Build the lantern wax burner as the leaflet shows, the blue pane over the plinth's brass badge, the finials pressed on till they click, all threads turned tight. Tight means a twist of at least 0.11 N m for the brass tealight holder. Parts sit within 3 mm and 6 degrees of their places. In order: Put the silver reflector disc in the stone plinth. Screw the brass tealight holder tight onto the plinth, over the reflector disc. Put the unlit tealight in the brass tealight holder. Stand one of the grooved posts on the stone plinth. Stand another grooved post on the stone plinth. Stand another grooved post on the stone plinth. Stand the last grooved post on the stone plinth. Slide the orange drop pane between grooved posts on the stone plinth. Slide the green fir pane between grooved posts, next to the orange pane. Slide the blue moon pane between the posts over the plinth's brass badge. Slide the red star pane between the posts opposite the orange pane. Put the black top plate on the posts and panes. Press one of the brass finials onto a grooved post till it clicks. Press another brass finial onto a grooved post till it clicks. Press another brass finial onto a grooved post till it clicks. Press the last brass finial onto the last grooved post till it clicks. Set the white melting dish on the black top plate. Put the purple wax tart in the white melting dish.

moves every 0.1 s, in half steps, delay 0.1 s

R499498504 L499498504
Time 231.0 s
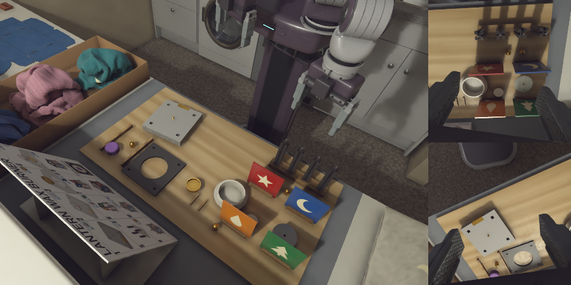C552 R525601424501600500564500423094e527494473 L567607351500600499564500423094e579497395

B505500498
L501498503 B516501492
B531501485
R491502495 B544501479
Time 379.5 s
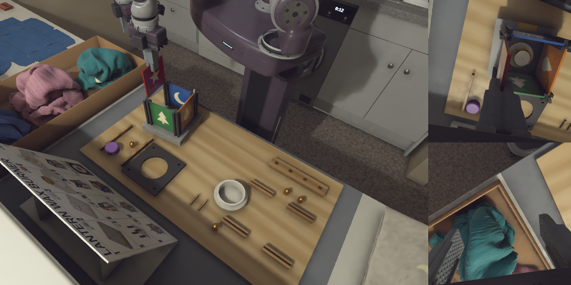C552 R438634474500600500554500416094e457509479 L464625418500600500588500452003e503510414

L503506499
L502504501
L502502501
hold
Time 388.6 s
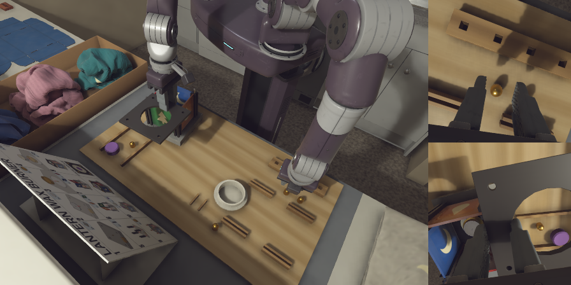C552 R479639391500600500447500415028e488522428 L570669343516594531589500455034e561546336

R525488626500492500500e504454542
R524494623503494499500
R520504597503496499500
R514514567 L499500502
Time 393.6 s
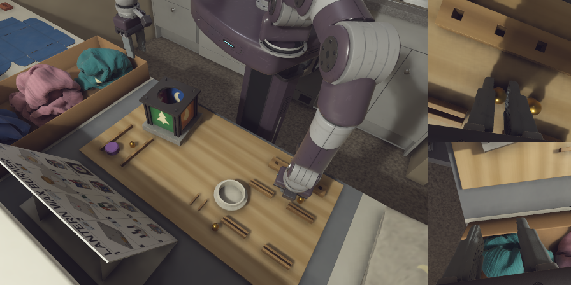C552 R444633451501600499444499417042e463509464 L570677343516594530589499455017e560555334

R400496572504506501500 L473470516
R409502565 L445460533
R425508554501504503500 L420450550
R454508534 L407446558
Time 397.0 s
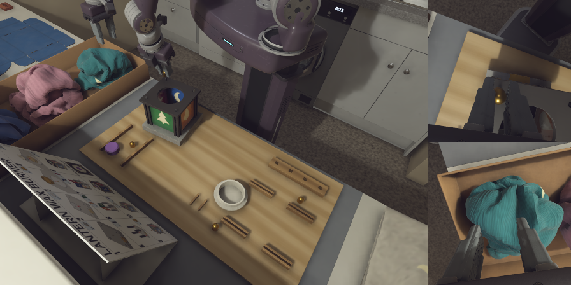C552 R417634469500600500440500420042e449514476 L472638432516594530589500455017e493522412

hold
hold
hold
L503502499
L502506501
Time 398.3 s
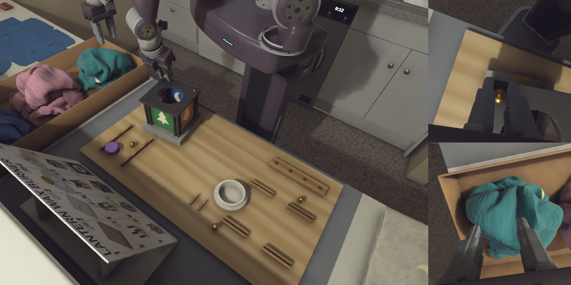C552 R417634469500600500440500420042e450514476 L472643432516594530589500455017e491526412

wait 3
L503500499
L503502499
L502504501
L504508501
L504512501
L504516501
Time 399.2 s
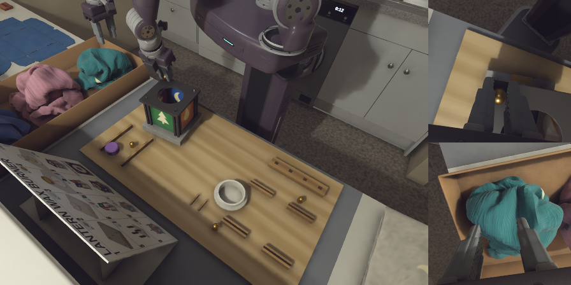C552 R417634469500600500440500420042e449514476 L472643432516594530589500455017e491526412

L504518501
hold
L504516499
L504510499
L504506499
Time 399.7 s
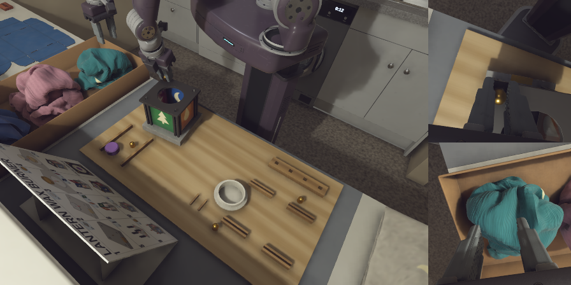C552 R417634469500600500440500420042e449514476 L472643432516594531589500455017e491526412

L503504499
L503502499
hold
hold
L503498499500500500500
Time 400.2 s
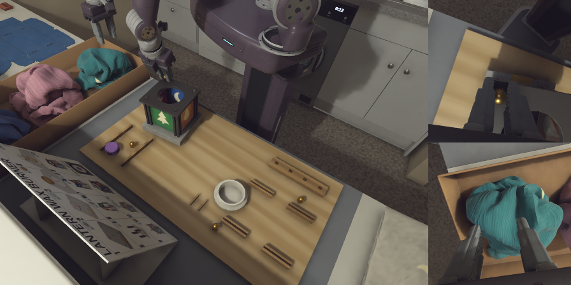C552 R417634469500600500440500420042e449514476 L472643432516594531589500455017e491526412

hold
hold
hold
L503498499500500500513
hold
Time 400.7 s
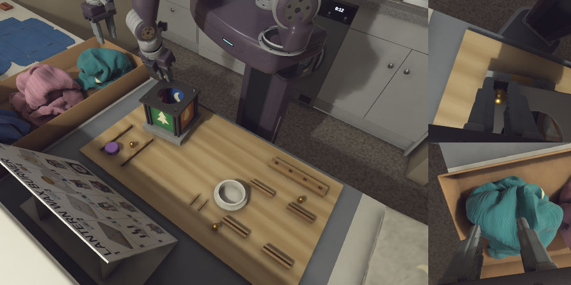C552 R417634469500600500440500420042e450514476 L472643432516594531589500455019e491526412

hold
hold
L504492501
L504472501
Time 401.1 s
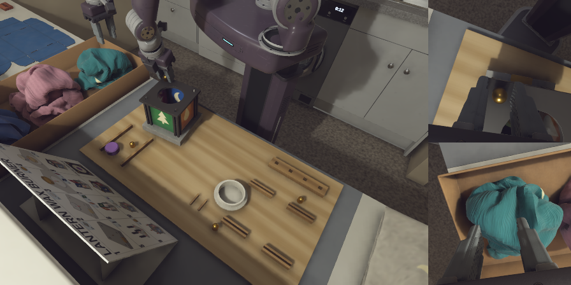C552 R417634469500600500440500420042e450514476 L472643432516594531589500455030e491526412

L504456495
L507456486
L513466471
L520480452
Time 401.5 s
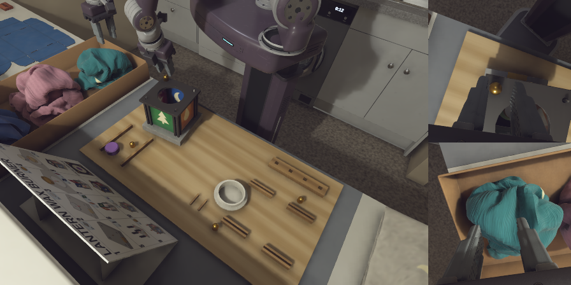C552 R417634469500600500440500420042e450514476 L473635430516594531589500455030e495520411

L527492431
L536504407
L544512390
L547520383
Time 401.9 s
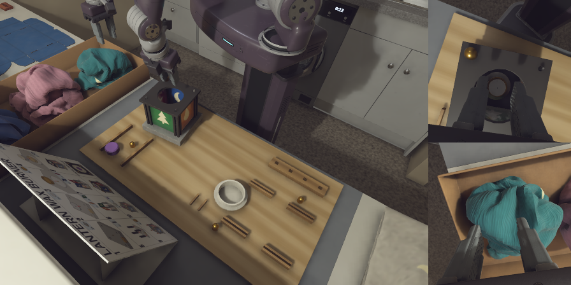C552 R417634469500600500440500420042e449514476 L477634416516594531589500455030e498517401

L546526385498502499500
L546530385498506499500
L546532385498512499500
L544534384498520499500
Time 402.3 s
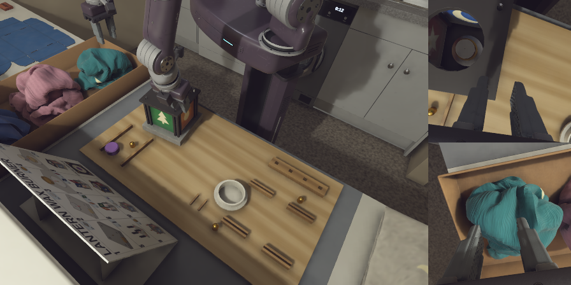C552 R417634469500600500440500420042e450514476 L487639391516593532588501453030e501521383

L546536385498526499504
L546536385498530499500
L546538385496534501500
L543540386496536501500
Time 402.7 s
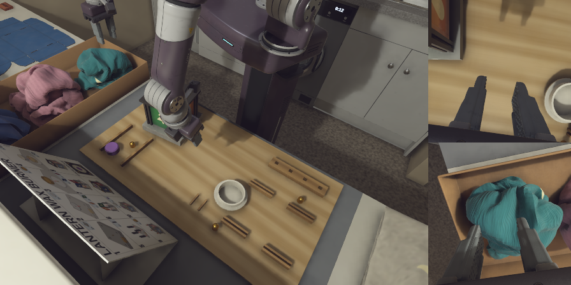C552 R417634468500600500440500420042e450514476 L497647363522593528577501437034e505529367

L543542386498538499500
L544542384498538499500
L544544384496536501500
L543546386496532501500
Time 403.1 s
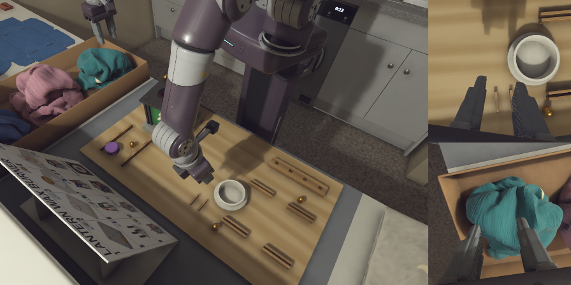C552 R417634468500600500440500420042e450514476 L506656338528594521558501418034e510540353

L541548393497528501500
L534544410498522499500
L526536433496516499500
L514524462496510501500
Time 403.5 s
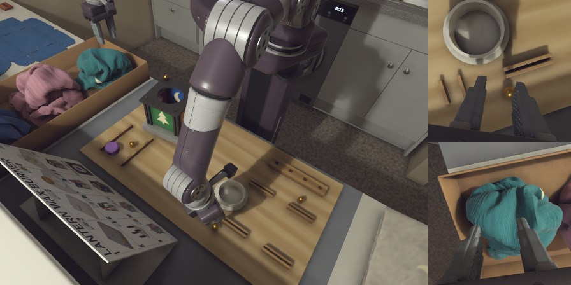C552 R417634468500600500440500420042e450514476 L514666317531594516542502409034e516554343

L505512485
hold
hold
hold
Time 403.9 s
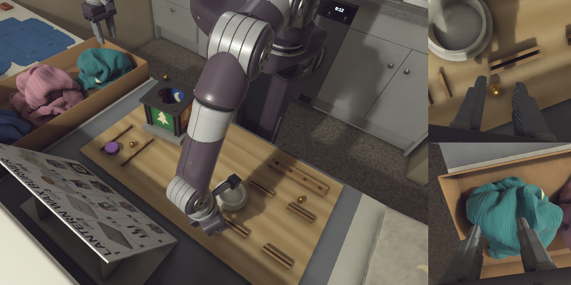C552 R417634468500600500440500420042e450514476 L515668314531594514540500408034e518558341

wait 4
L499498502
hold
L501498503
hold
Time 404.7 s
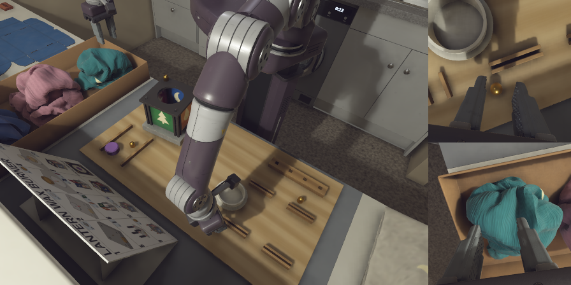C552 R417634468500600500440500420042e450514476 L515668314532594514539500408034e517558342

hold
L501508503
L501524504
L501532504
L499532502
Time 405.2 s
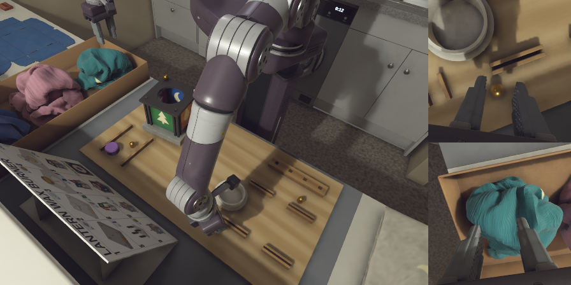C552 R417634468500600500440500420042e450514476 L515671314532594514539500408034e517561342

L502526501
L502516501
L502508501
L501502503500500500474
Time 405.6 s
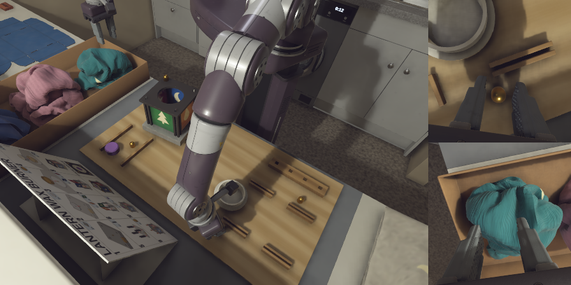C552 R417634468500600500440500420042e450514476 L515677314532594514540500408034e517566341

hold
L500498500
hold
hold
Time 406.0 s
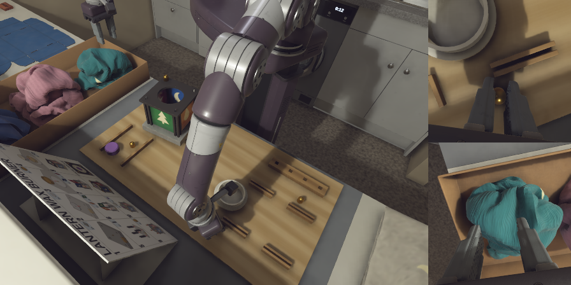C552 R417634468500600500440500420042e450514476 L515677315532594514540500408017e517567341

L502492501
L501484503
L498478510
L493472521
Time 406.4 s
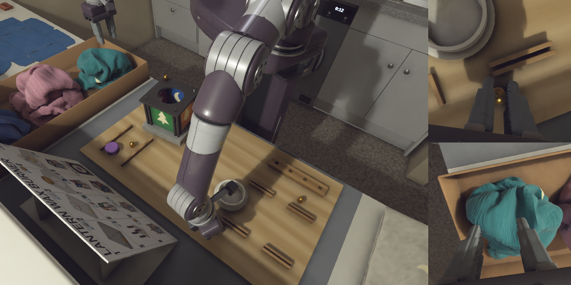C552 R417634468500600500440500420042e450514476 L515676314532594514540500408017e517565341

L482460549
L471446579
L465440598
L462442605
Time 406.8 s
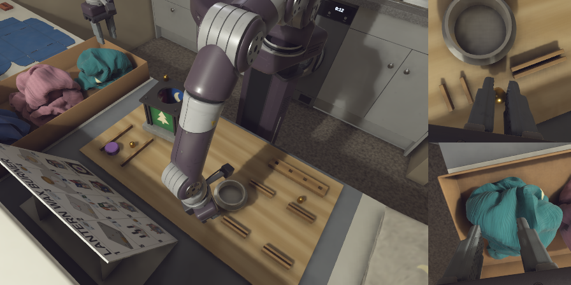C552 R417634468500600500440500420042e450514476 L511668324532594513539499408017e513554346

L459446607
L459446607
L461446607
L461450607
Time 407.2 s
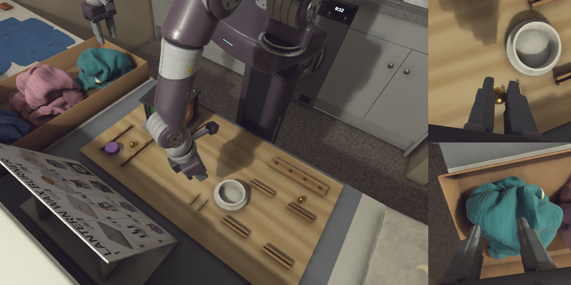C552 R417634468500600500440500420042e450514476 L502656346532594513539499408017e505539359

L459452607
L459452608
L460452611
L461456609
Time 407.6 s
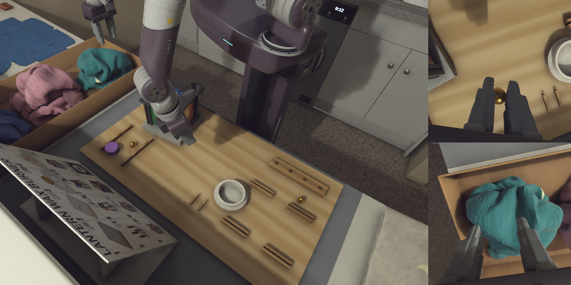C552 R417634468500600500440500420042e450514476 L493646369532594513539499408017e499529376

L463466597502500501500
L468476582
L481488553
L491498524
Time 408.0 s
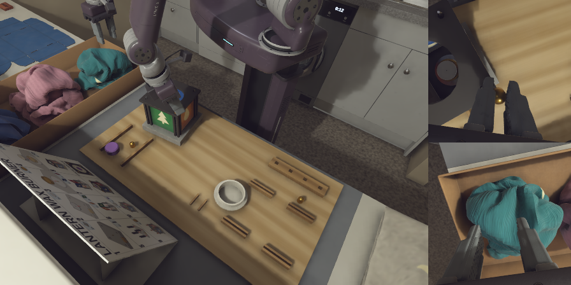C552 R417634469500600500440500420042e450514476 L485639390532594512539499408017e496523392

L497500508
R503498499 L501500503
hold
hold
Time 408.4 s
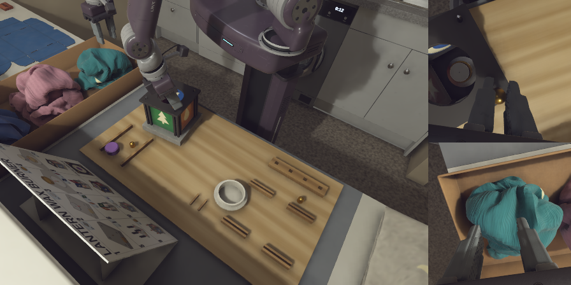C552 R417634468500600500440500420042e450514476 L483639394531594514539500408017e496523394

hold
L503498499
hold
L503498497
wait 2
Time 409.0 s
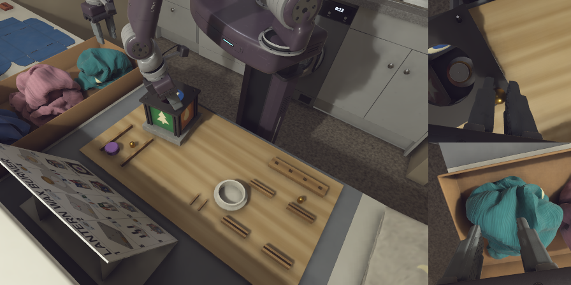C552 R417634469500600500440500420042e449514476 L484639393531594514539500408017e496523393

hold
L503502499
L504506499
L504508499
L504508499
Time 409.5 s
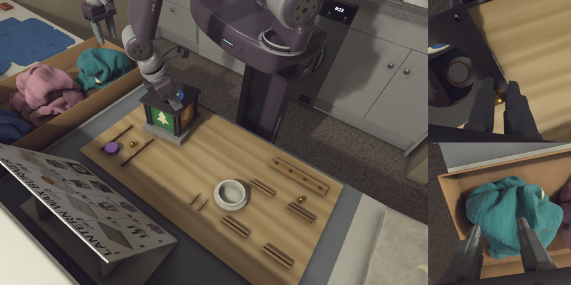C552 R417634469500600500440500420042e449514476 L484640393532594514539500408017e496523393

L504510499
L502508501
L502506501
L502506501
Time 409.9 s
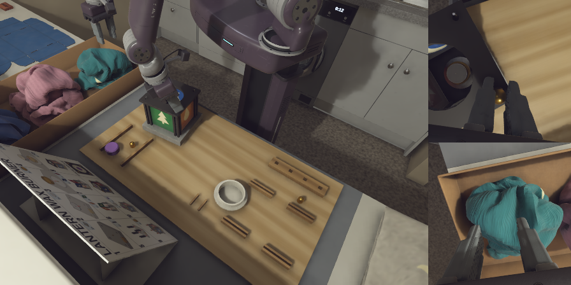C552 R417634469500600500440500420042e449514476 L484642393532594514539500408017e495525393

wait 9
L503502499
L504504499
L504508499
L504512501
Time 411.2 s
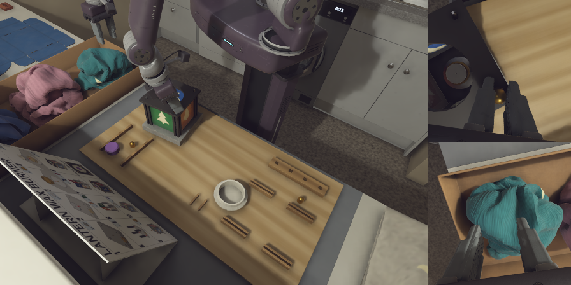C552 R417634469500600500440500420042e449514476 L484642393532594514539500408017e494526393

L504516501
L504516499
L504518499
L504516499
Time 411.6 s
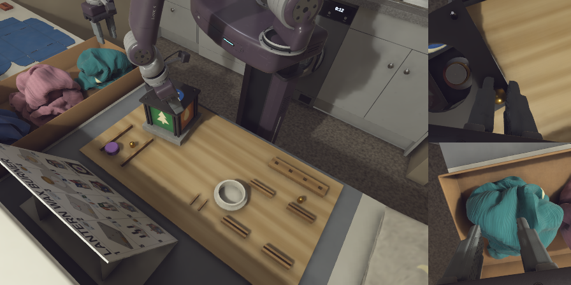C552 R417634469500600500440500420042e449514476 L484643393532594514539500408017e494526393

L504510499
L503506499
L503502499
L503500499
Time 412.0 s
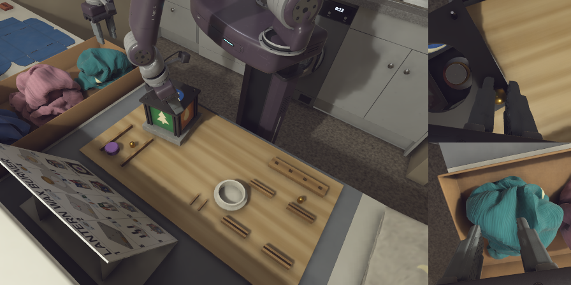C552 R417634469500600500440500420042e449515476 L484643393532594514539500408017e494526393

hold
hold
R505496491 L502500501499500502513
R511498476498500499500
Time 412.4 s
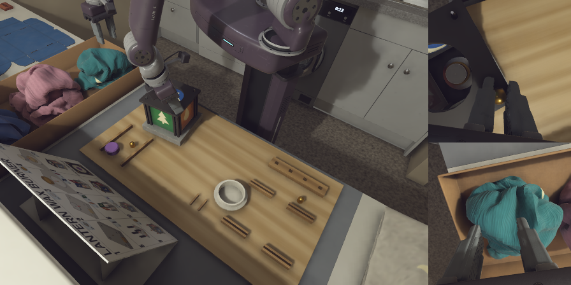C552 R417634468500600500440500420042e449514476 L484643393531594514539500408017e494526393

R523508442497500497500 L503500499
R534522410496500494500 L503496499
R540532389493500491500 L503474499
R543538381491500490492 L505454498501500498500
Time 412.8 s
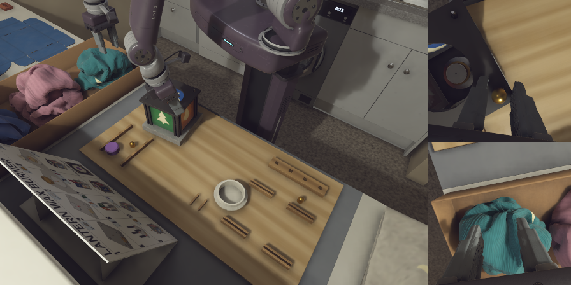C552 R422637454503600498440500420042e450516469 L484642393531594514539500408030e494526393

R547542381490500488500 L516458491
R547546381488500487500 L532474482
R545546382486500486500 L556490469
R545546382486500486500 L578502456
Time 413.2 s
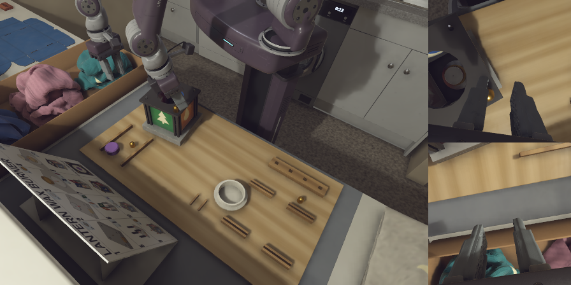C552 R432647429512599492440501420034e450525453 L489635390531594514539500408030e499519392

R543548380488498487500 L594514447500500500500
R543550380488500487500 L602522441
R543552381487500489500 L605526440
R541552387489500490500 L604528442
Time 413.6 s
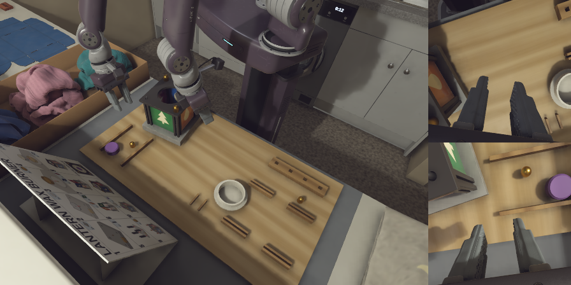C552 R441658404522596485440501420034e452539439 L509639378531594515539501408030e506518382

R535550402490500492500 L604532442498500499500
R528544423491500495500 L601534443498500499504
R517530453 L603534444
R509516482 L601534443
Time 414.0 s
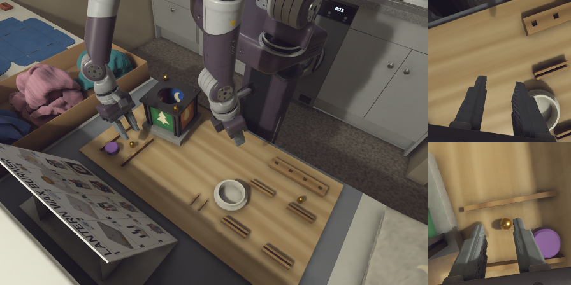C552 R448668385527594481440501420034e456555428 L531646365531594515540502408034e517523366

R501504496 L599536444
L598538442
R499498502498502499500 L599538442
L598538442496502499500
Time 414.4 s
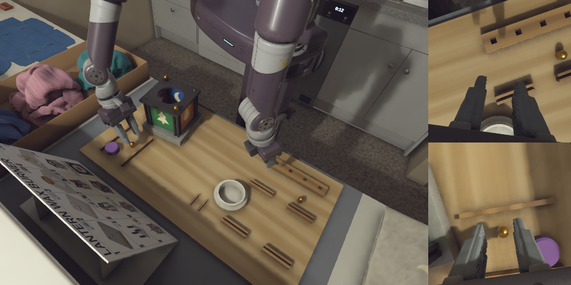C552 R448670384527594480440500420034e457558427 L553655353531594515540502408034e535531352

L598542442
L595544443
L582540449
L565534462
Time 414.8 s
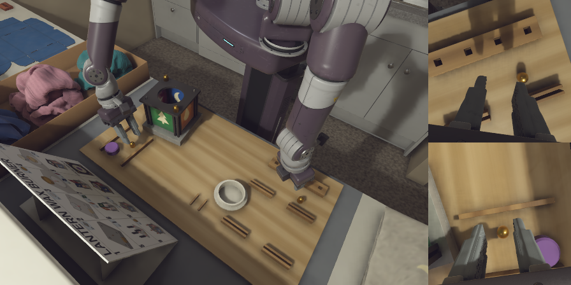C552 R449670383527594480440500420034e457558427 L573664340530594515540502408034e554540344

L539524476
L517512489
hold
L502498501498500499500
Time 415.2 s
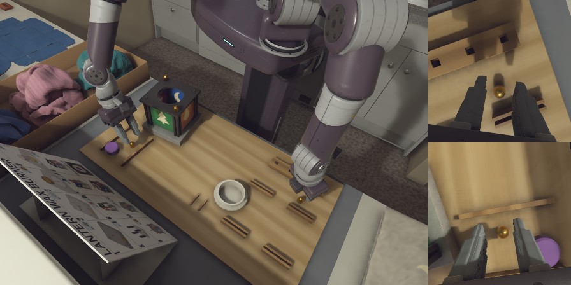C552 R448670383527594480440500420034e457558428 L580669336531594514539501408034e561546341

hold
hold
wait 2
R499498504 L499498504
R498498506 L498498506
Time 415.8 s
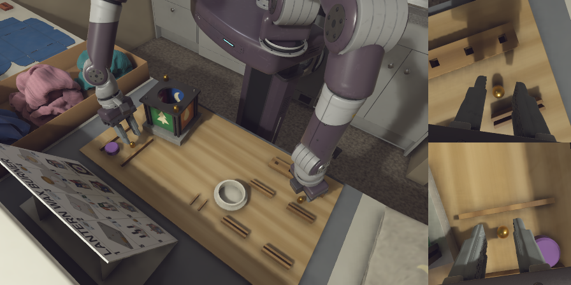C552 R448670383527594480440500420034e457558427 L580669336531594514539500408034e561546341

hold
hold
hold
R500514500
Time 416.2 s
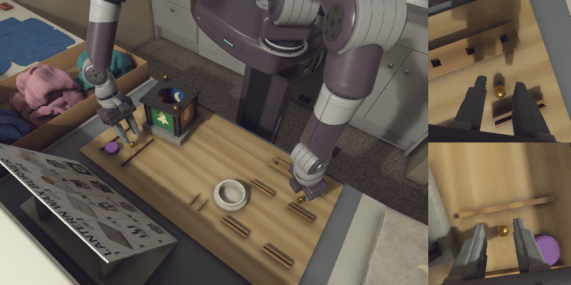C552 R448670384527594480440500420034e456558428 L580669336531594513539500408034e561546342

R500528500500498500500
R500534500
R500532500
R501524503
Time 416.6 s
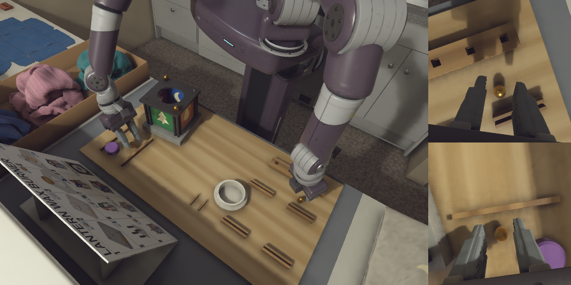C552 R448676383528594480441501420034e456563427 L580669336531594513539500408034e561546342

R501514503
hold
R501502503
R499500502498500499473
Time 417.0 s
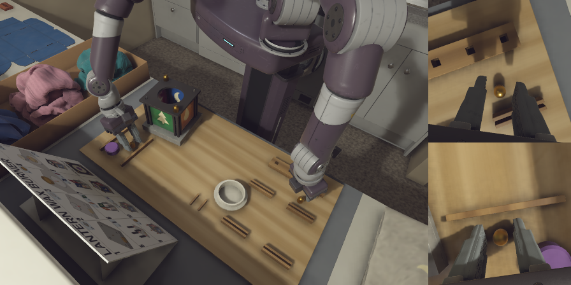C552 R448679383527594480440500420034e456567427 L580669336531594514539500408034e561546342

hold
hold
hold
R501496503
R501490503
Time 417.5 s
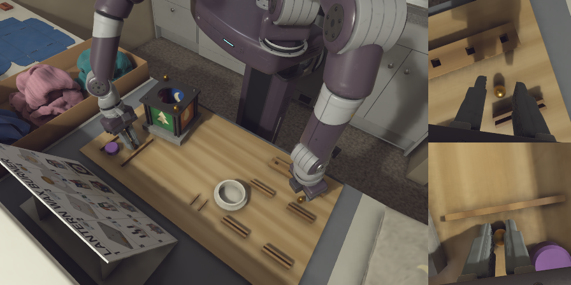C552 R448679383528594479440500420016e456567427 L580669336531594514539500408034e561546342

R501480503
R502462505
R502442505
R505420510
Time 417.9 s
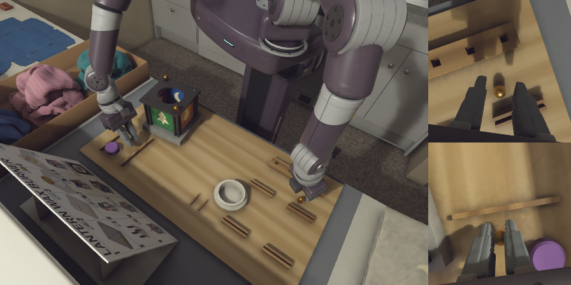C552 R448673384527594479440500420016e456563427 L580669336531594514539500408034e561546342

R509404516
R515402524
R518406532503500499500
R524416540
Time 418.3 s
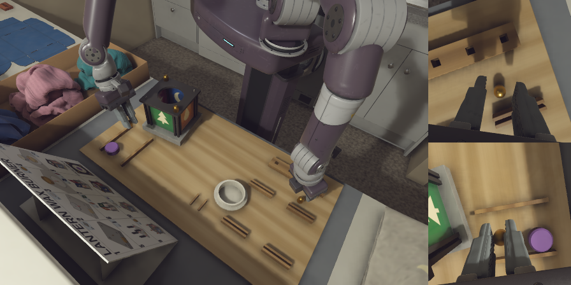C552 R450654387527594479440499420016e458545430 L580669336531594514539500408034e561546341

R528430546
R530446551
R532460554
R530478553
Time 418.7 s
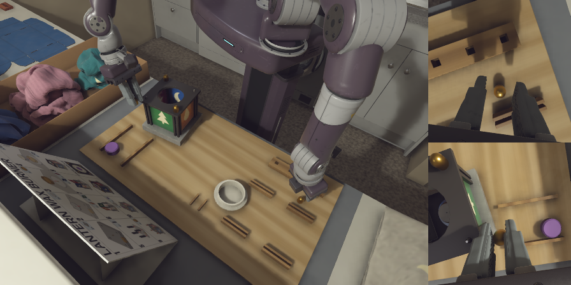C552 R455640396527594479440499420016e462528437 L580669336531594514539500408034e561547341

R527490548
R519500535
R512506519
R505506508
